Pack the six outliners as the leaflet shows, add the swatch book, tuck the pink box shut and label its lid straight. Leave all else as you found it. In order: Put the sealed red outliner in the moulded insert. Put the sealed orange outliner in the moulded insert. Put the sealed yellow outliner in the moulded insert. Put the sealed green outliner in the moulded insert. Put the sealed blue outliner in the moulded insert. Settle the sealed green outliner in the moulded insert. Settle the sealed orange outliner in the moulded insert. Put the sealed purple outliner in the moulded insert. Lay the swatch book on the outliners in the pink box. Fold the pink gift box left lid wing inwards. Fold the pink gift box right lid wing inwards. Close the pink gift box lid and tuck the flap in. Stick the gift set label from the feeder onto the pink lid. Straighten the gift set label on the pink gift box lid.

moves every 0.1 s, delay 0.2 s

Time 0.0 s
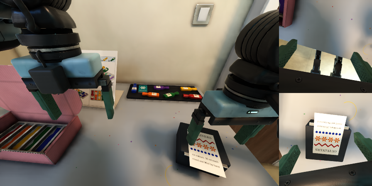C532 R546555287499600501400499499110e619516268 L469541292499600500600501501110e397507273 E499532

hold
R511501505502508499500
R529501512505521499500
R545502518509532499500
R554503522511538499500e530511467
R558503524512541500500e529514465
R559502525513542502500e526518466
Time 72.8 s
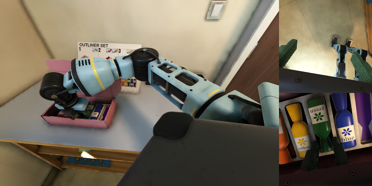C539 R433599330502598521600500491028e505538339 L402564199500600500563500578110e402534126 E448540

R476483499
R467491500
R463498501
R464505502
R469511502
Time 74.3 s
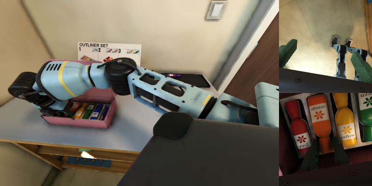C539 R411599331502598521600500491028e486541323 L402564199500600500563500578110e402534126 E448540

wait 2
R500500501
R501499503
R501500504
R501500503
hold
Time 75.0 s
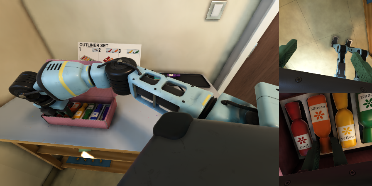C539 R411599332502598521600500491024e487541323 L402564199500600500563500578110e403534126 E448540

R501500501500500500510
R501500500500500500504
R500500500
hold
hold
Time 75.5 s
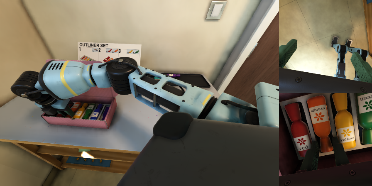C539 R412599332502598521600500491028e487541324 L402564199500600500563500578110e402534126 E448540

hold
R500488499
R501474498
R508462497
R518458497500501500503
R530456499
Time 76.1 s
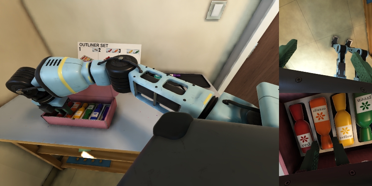C539 R412594332502598521600500491028e487538324 L402564199500600500563500578110e403534126 E448540

R540458501
R546460502
R549462502500500499504
R551465503500501500500e543479521
R552468506499502500500e548473517
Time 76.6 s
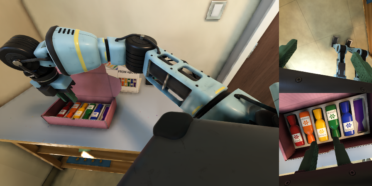C539 R429571331501598521600501490031e502526335 L402564199500600500563500578110e403534126 E448540

R554472511499503500500e550478515
R555475515499505501503e553488515
R556481519499507502500e555497514
R556485523499508503500
R555490527499510503500
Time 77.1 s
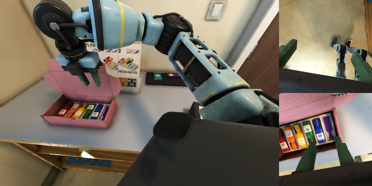C539 R457554335500598521599503486038e529515345 L402563199500600500563500578110e403534126 E448540

R554493530499511503504
R552497533498512504500
R551501535498514504500
R550505537499515505500
R548508538499515505503
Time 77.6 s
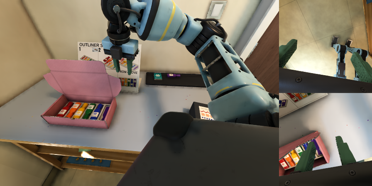C539 R487549349497598519594509468042e560520350 L402563199500600500563500578110e403534126 E448540

R546511539498516505500
R544514540497517506500
R542516541497517506500
R541517542497518506503
R540519543497519506500
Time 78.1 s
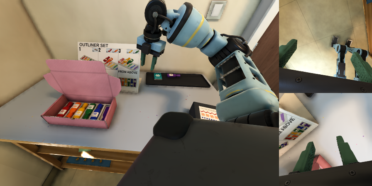C539 R513554370491598517579517441045e585533345 L402563199500600500563500578110e403534126 E448540

R539521543497519506500
R537523543497519506500
R536524543496519507500
R536524543496519507500
R535525543496520506500
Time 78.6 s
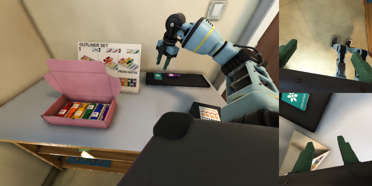C539 R534565393485598514552520417048e596540339 L402563199500600500563500578110e402534126 E448540

R535525544495520506500
R533524543495519506500
R528521537496516505500
R523518531497514504500
R520515527497512503500
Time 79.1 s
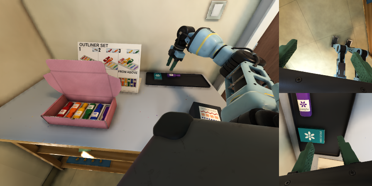C539 R554578416477597511516515402048e594541341 L402563199500600500563500578110e403534126 E448540

R516513523497510503500
R511510517498507502500
R504505509499504501500
R500501503500501500500
hold
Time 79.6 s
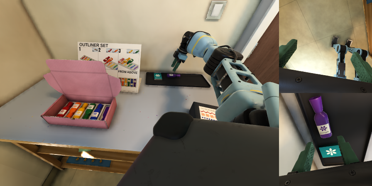C539 R565586430473596510495509401048e580540348 L402563199500600500563500578110e403534126 E448540

hold
hold
hold
R499500500
R498500500
hold
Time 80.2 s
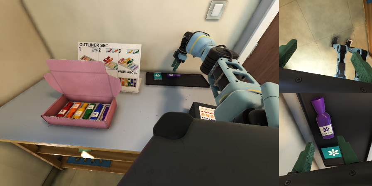C539 R565587431473596510494509401048e578540348 L402563199500600500563500578110e403534126 E448540

hold
R500503500
R497513500
R495524500
R496528501
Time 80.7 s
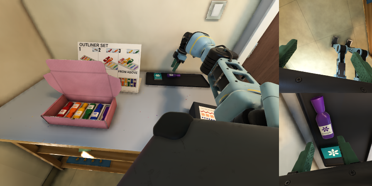C539 R564588431473596510494509401048e578540349 L402563199500600500563500578110e403534126 E448540

R497527501
R498521500
R500515500
R501508500
hold
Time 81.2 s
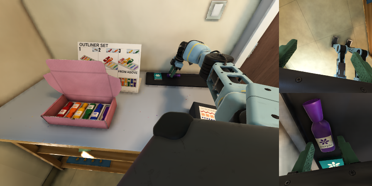C539 R563601431473596510494509401048e578545349 L402563199500600500563500578110e403534126 E448540

hold
R500500500500500500479
hold
hold
hold
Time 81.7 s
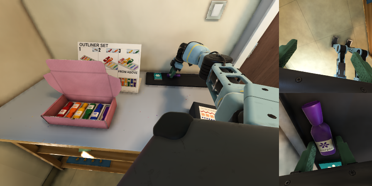C539 R563602431473596510494509401035e577546349 L402563199500600500563500578110e403534126 E448540

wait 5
R501500500
hold
hold
hold
R502486500
R502474498500498500500
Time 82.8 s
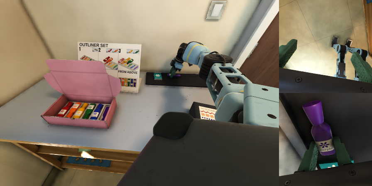C539 R563602431473596510494509401032e577546349 L402563199500600500563500578110e403534126 E448540

R497471492503491499500
R492474485506484499500
R488476481508478499500
R482479476510471498500
R477482472512465497500
